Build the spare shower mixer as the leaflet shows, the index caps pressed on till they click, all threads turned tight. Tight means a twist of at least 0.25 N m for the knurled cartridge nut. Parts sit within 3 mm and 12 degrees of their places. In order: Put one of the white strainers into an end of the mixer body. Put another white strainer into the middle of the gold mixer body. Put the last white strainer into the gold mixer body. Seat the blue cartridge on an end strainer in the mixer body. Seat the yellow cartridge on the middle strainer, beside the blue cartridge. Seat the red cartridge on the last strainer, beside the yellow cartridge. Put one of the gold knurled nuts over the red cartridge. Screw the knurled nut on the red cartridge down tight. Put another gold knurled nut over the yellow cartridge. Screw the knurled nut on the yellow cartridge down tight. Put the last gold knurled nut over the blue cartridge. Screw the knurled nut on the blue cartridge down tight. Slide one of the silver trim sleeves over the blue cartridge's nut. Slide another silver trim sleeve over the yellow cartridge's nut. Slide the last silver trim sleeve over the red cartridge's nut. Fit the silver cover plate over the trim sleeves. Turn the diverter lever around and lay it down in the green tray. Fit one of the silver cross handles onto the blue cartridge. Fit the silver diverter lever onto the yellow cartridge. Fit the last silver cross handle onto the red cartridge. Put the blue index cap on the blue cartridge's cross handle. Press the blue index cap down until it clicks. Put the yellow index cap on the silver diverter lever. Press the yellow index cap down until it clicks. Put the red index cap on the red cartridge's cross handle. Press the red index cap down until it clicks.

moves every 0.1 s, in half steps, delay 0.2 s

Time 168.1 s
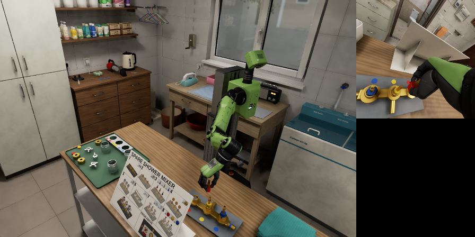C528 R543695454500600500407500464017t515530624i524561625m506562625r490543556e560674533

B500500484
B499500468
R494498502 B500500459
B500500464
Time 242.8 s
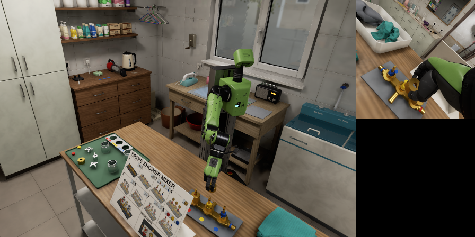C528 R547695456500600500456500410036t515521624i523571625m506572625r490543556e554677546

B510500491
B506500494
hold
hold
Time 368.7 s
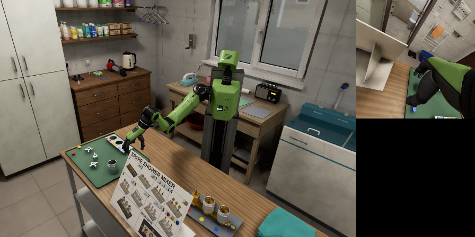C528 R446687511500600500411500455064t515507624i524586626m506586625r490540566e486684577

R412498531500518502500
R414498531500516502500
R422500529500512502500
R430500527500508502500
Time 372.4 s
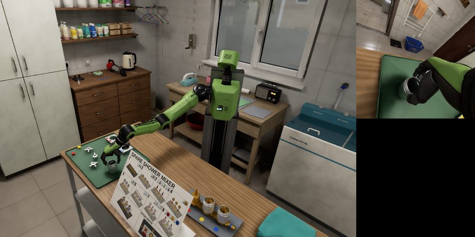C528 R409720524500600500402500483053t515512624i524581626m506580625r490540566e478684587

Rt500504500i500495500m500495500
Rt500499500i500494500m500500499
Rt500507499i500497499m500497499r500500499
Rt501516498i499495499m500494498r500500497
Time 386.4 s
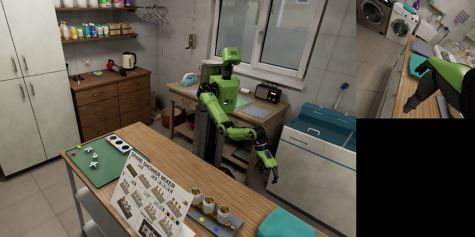C528 R627700487500600500548500412094t515492624i524601626m506601625r490540566e586681567

B468497581
B469497579
B470498576
B472498573
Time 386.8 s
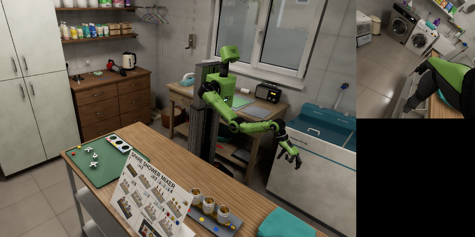C528 R665699516500600500569500427094t515492624i524601626m506601625r490540566e604681583

B473498570
B475498567
B477498560
B479498553
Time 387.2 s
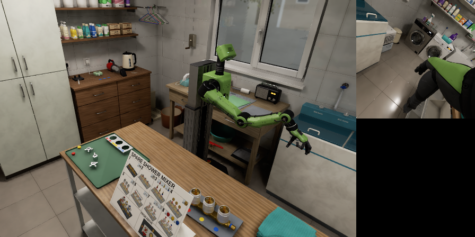C528 R691699549500600500583500445094t515492624i524601626m506601625r490540566e618681600

B481498547
R498500498 B485499540
B488499532
B490499525
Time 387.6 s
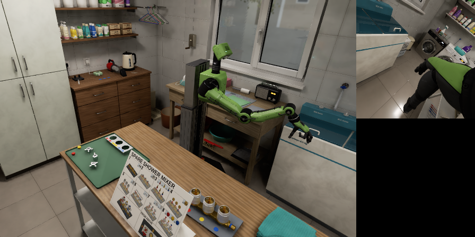C528 R706699577500600500591500459094t515492624i524601626m506601625r490540566e624681615

R500502500 B493499519
R498500500 B497499510
B497499501
B491499492
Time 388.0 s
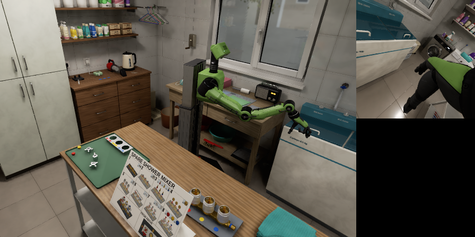C528 R710699590500600500594500466094t515492624i524601626m506601625r490540566e626682623

B482499480
R494494502 B472500465
B462501451
R494496498 B454502442
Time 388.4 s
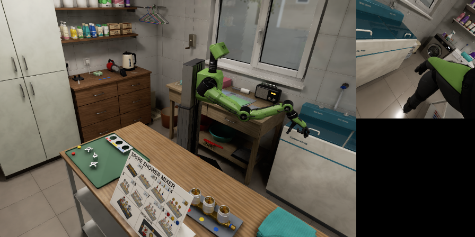C528 R706700590500600500594501465094t515492624i524601626m506601625r490540566e622682624

B447503434
R498498502 B441504428
R498498502 B436505423
B433506420
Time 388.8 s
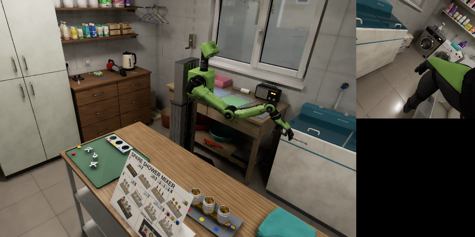C528 R672700579500600500588500452094t515492624i524601626m506601625r490540566e594682625

B431506419
R500500500500500500500 B431506421
B431506422
B434506425
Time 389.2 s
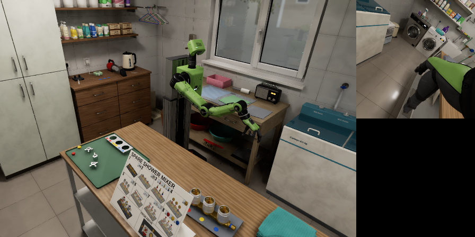C528 R618700573500600500574500433094t515492624i524601626m506601625r490540566e553682635

R500498502 B438506432
B444505440
B450504449
R504500498 B458503457
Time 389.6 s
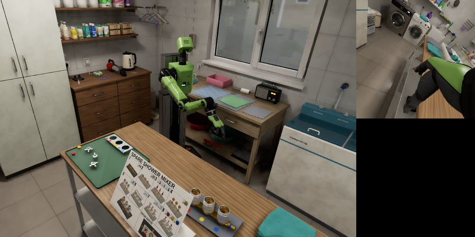C528 R564699579500600500557500418094t515492624i524601626m506601625r490540566e515682654

R504502498 B466503465
B476502476
B486502488
R506502496
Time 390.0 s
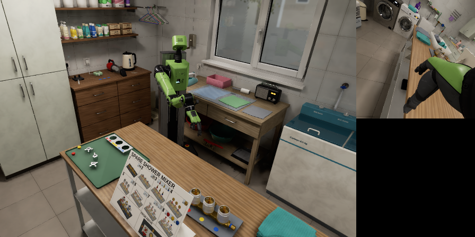C528 R532699590500600500545500411094t515492624i524601626m506601625r490540566e494682671

hold
hold
hold
hold
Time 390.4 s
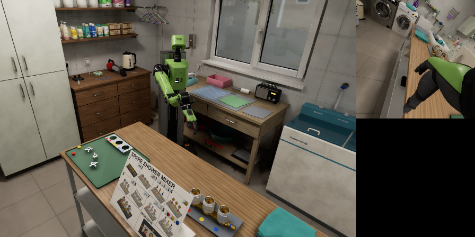C528 R529699593500600500543500410094t515492624i524601626m506601625r490540566e492682675

hold
hold
hold
hold
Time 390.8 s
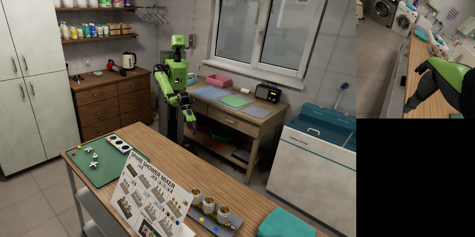C528 R528699593500600500543500410094t515492624i524601626m506601625r490540566e491682675

hold
R480500500500504500500 B500500500
R456500499500510500500
R432500499500516500500
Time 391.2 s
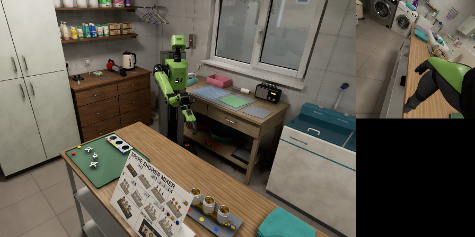C528 R528699592500600500543500410094t515492624i524601626m506601625r490540566e491682675

R418500499500522500500
R404500499500526500500
R396500500500530500500
R390500500500532500500
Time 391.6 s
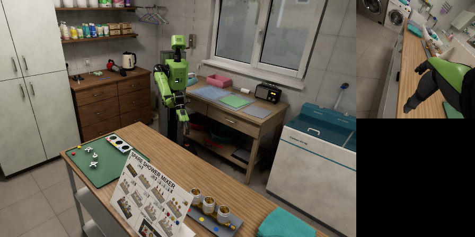C528 R514699592500600500532500405094t515492624i524601626m506601625r490540566e484686675

R388500500502532500500
R390500498502534502500
R390500498500534500500
R388500500500534500500
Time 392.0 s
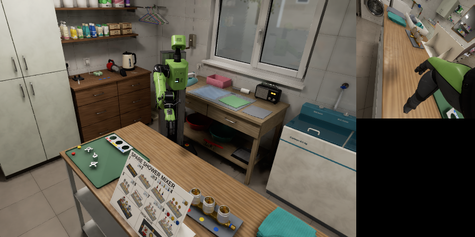C528 R492699592500600500510500400094t515492624i524601626m506601625r490540566e472691674

R386500500500536502500
R388498498500536500500
R390500500500536500500
R390502500500534502500
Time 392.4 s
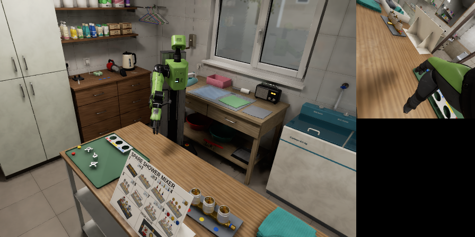C528 R468699591500600500483500401094t515492624i524601626m506601625r490540566e458692674

R388500500500534502500
R388500502502534500500
R388500502500534500500
R390500502500532500500
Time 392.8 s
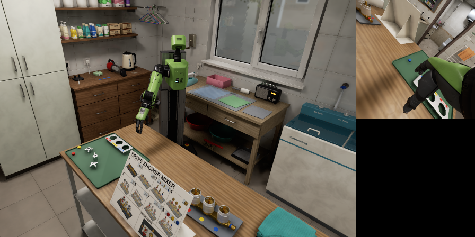C528 R444699590500600500458500409094t515492624i524601626m506601625r490540566e445690675

R390498500500530500500
R400498499500524502500
R410500501500520502500
R428500503498516502500
